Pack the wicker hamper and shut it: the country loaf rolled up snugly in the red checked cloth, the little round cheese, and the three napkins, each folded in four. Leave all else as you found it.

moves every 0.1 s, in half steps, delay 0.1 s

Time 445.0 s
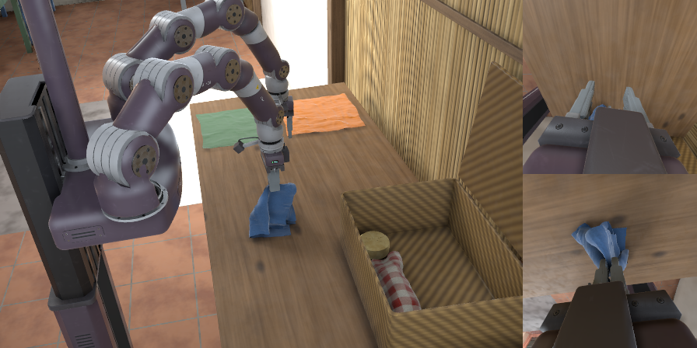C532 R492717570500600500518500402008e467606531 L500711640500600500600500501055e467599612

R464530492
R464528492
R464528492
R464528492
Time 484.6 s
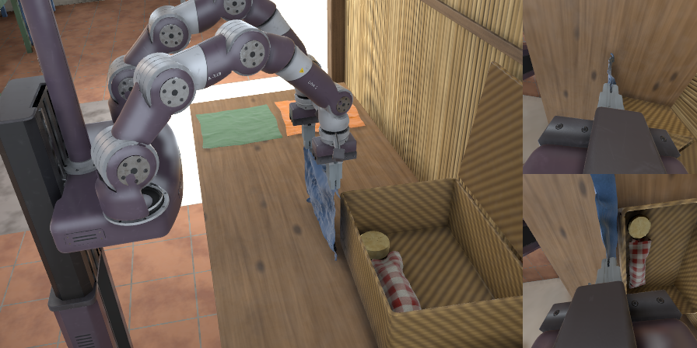C532 R530688527499600500598501518002e484585502 L519693588499600500598501518002e476582578

R463528494497500505500 L463526494499500504500
R464528492 L466526493499500504500
R469526493499500504500 L469524493499500504500
R469524493498500506500 L469524493498500506500
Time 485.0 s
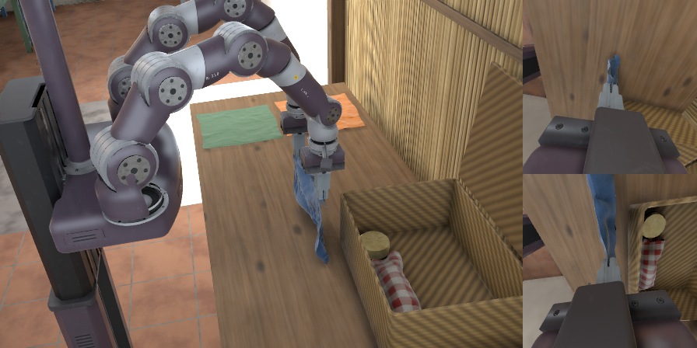C532 R523694526496600498598504518002e483586503 L512698587496600499598504518002e476583578

R469524493497500505500 L469524493498500506500
R470526494497500505500 L469524493498498506500
R470528494497500505500 L469526493499498504500
R469526493497500505500 L467526494499500504500
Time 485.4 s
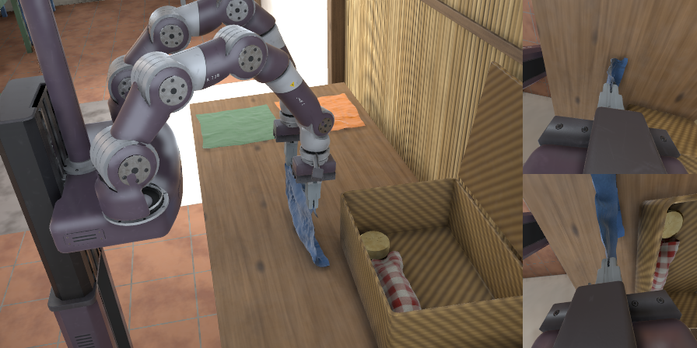C532 R517700525493600496598508518002e483588504 L506704585492600498598509518002e477586578

R469526493498500503500 L470526494499500504500
R470526494498498503500 L470526494498500506500
R470526494497498505500 L469526493498500506500
R470528494497500505500 L470526494499500504500
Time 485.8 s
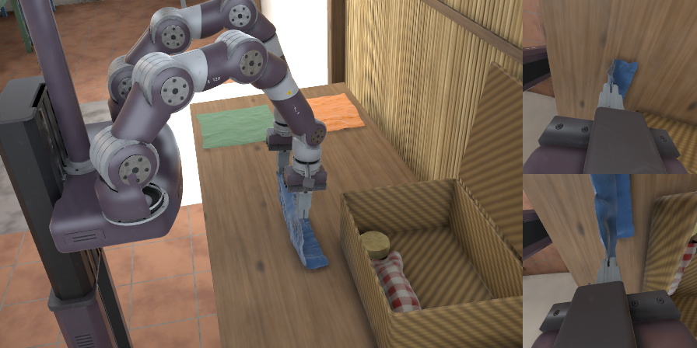C532 R510706524489599493598512518002e483592507 L498711584487599497597513518002e478591579

R470526494498500503500 L470526494499500504500
R471526492498500503500 L470526494499500504500
R471526492498500503500 L471526492499500504500
R472526495498500503500 L473526493
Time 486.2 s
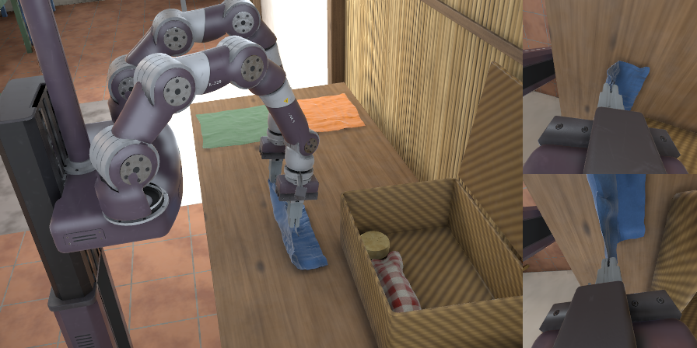C532 R504713523486599491597515518002e483596508 L492717583484599496597516518002e480595580

R472528495 L470526494499500504500
R470530494496500502500 L470528494
R471530492 L473528493499500502500
R475526495499500502500 L475526495499500502500
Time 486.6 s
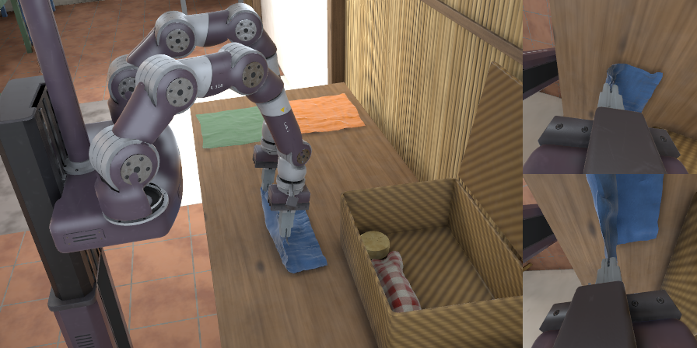C532 R498719522484598488597518517002e482600511 L487724582481598495596519518002e481601580

R479520495499500502500 L477520494
R486512495 L485512497501500503500
R492506497 L492506497
L497500498
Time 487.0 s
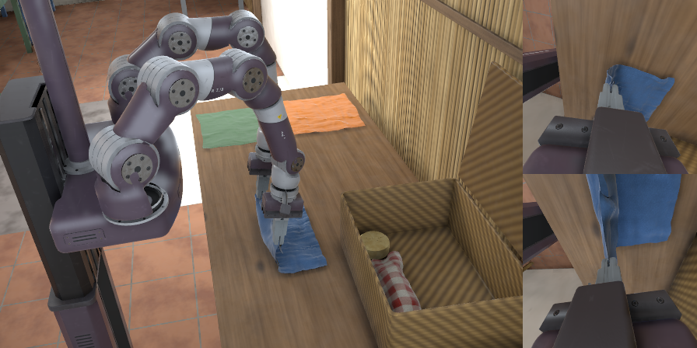C532 R494723521484598487597518517002e482603512 L483728581480598495596521518002e481604581

R498498499
hold
hold
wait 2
R501500498501500498500 L501500498499500497500
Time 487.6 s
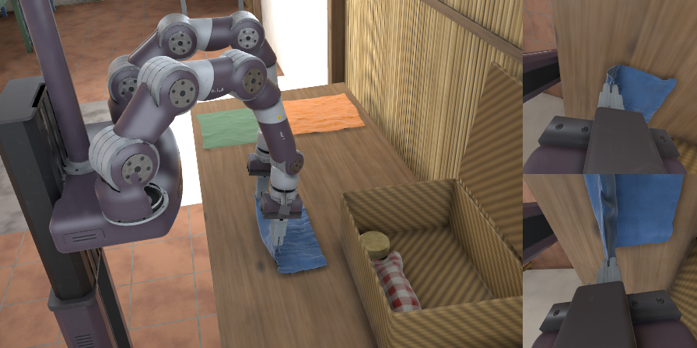C532 R494723521484598487597518517002e482603512 L483728581479598495596521518002e481604581

R504502498502500497500 L503500499501500496500
R508504498505500493500 L506502502503500492500
R512506501508500491500 L510504502504500488500
R516508501511500488500 L510506502503500485500
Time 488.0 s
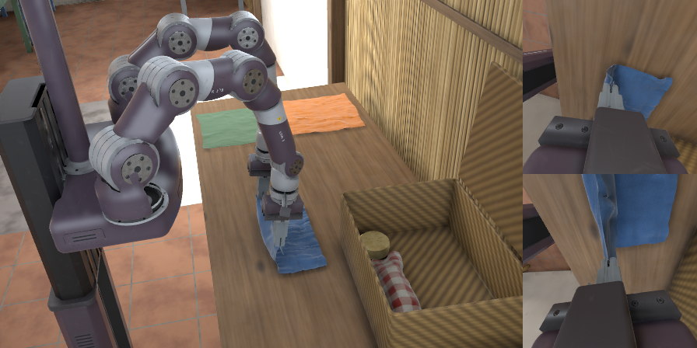C532 R496724521487599490597515518002e482603511 L484729582484599496597517518002e481604581

R519508501510500485500 L512506504504500483500
R520510502510500485500 L517506504505500482500
R520510502511500484500 L518508503505500482500
R520512502511500484500 L518508503504500481500
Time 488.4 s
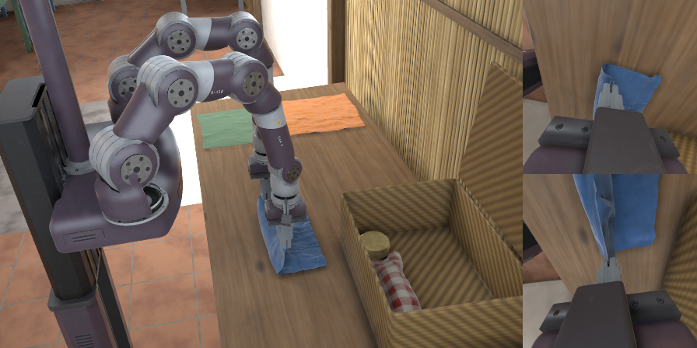C532 R500727522497600498598504518002e483603510 L488730583496600499598504518002e481604581

R520510502510500485500 L515506503505500482500
R519512501507500486500 L514508505504500483500
R518512503506500485500 L514508505504500483500
R519514504506500485500 L515510503504500483500
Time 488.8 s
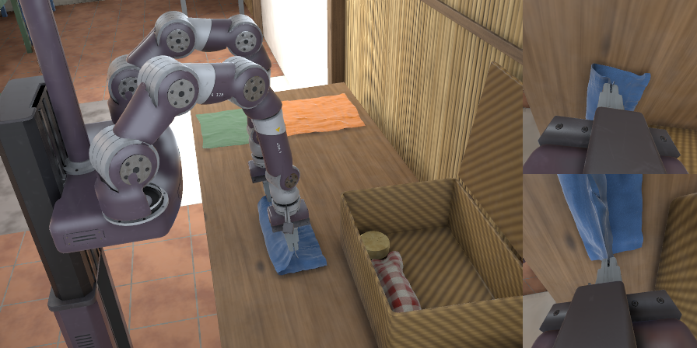C532 R505730523509599505598490518002e483606508 L492733584510599503598489518002e480606581

R521516505505500482500 L515512503505500482500
R522518503506500480500 L515512503505500482500
R520516502506500480500 L515512503505500482500
R520518502504500481500 L518512503505500482500
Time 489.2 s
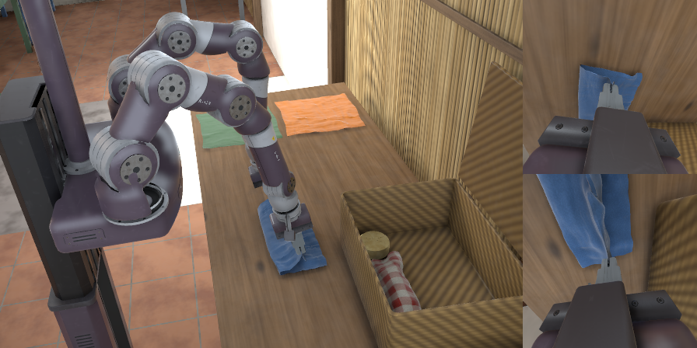C532 R509734524520598509596479517002e476612503 L495735585521598506596478518002e480609581

R520516502503502482500 L515512503504500483500
R517512500501502484500 L512510504503500485500
R514510500503500485500e486524493 L512506504502500487500
R512506501502500490500 L507504500502500490500
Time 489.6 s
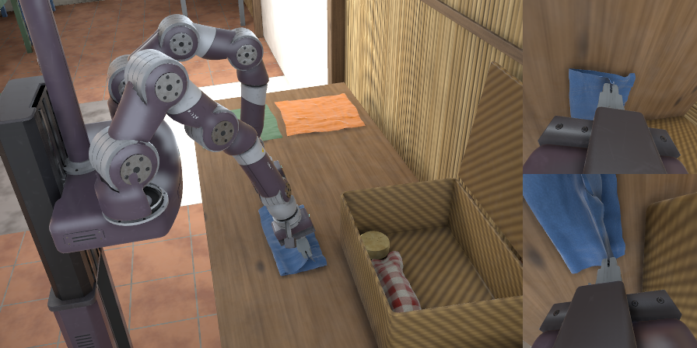C532 R513737524532594511593467516002e466623497 L499738586533594509593466517002e480614581

R504504501502500494500 L503504499
L501502498502500497500
hold
hold
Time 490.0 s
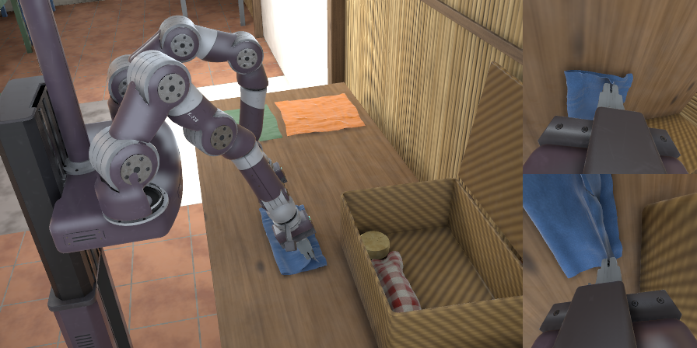C532 R515738525535593512592463516002e465625497 L500739586536593510591462516002e480616581

R501498498
hold
R498500499
hold
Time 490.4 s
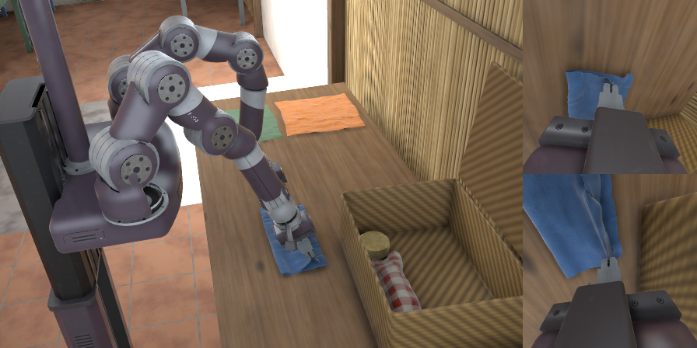C532 R515738525535593512592463516002e465625497 L500739586536593510591463516002e480616581

hold
hold
R499502497 L498502499499500502500
R499510497499500502500 L500508500
R501516498498500506500 L500516500499500504500
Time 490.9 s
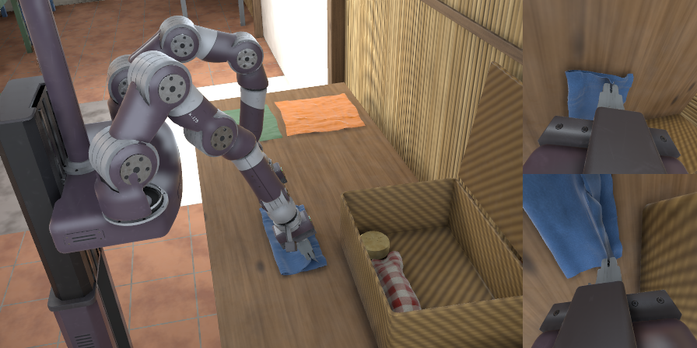C532 R515739525535593512592464516002e465625497 L500740586536593509592463517002e480617581

R500520500497500508500 L500520500498500506500
R500522500499500509500 L501518498498500506500
R500518500499500509500 L501514498498500506500
R498512499499500509500 L500510500499500509500
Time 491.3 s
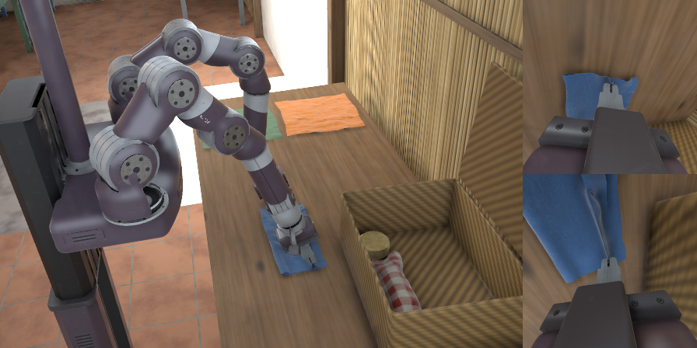C532 R515744525529595511594469517002e471627500 L500744586532595508593467517002e480620581

R498506499496500509500 L498506499498500510500
R499504497496500509500 L500504500498500510500
R499504497498500510500 L500504500498500510500
R500506500496500512500 L498504499496500512500
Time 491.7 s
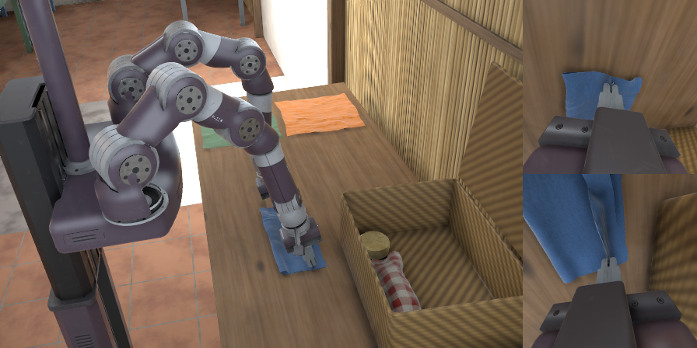C532 R515746525521597508596478517002e481625506 L500746586523597506595476518002e481621581

R498506499494500513500 L498504499498500513500
R502504501495500511500 L499504502498500513500
R500500500498500510500 L497502501496500512500
R497498498497500508500 L497502501496500512500
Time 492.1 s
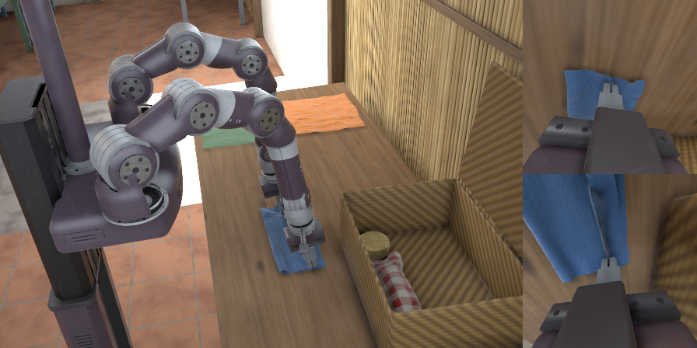C532 R516748525513599505597486518002e490624511 L501747586515599504597484518002e482621581

R497498498499500504500 L498502499498500513500
R497498498 L498500499499500509500
hold
hold
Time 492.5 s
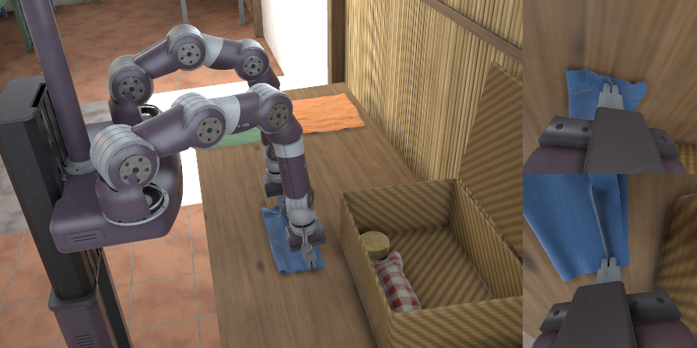C532 R515748525510599504598489518002e494623513 L500747586508600502598492518002e483622581

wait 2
Re493502495
R497498498499500502500e490504493
R498500499497500508500 L498500499499500504500
R497502498495500514500 L497500501499500509500
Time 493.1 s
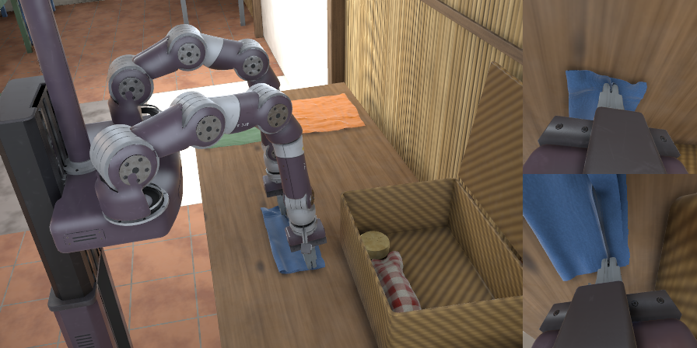C532 R516748525510599503598490518002e494623513 L500747586507600502598493518002e483622581

R494502498496500517500 L497500501499500509500
R496500502499500512500 L498498499499500509500
R498500499498500506500 L498498499498500506500
R498500496499500504510e499506497 L498500499499500504510e493508500
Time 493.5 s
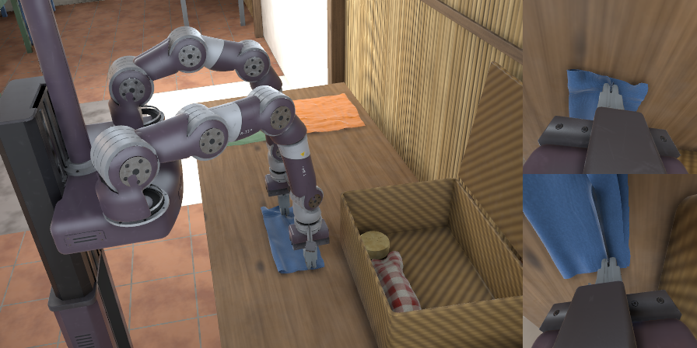C532 R515748525501600501598499518002e495624513 L500747586501600500598499518002e483622582

R501500498499500502506 L500500500499500502508
R503498499500500500497 L504498501500500500513
R503498499500500500505 L507498500
R506498499500500500509 L509500501500500500509
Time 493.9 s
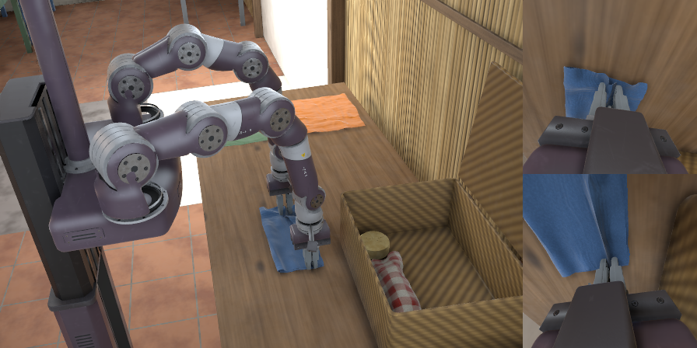C532 R516748525500600500598500518011e495625512 L501748586500600500598500519017e482623581

R506498499 L507500500
R503498499500500500505 L507498500500500500507
R503498499 L507498500
R504498501500500500504 L507498500501500498508
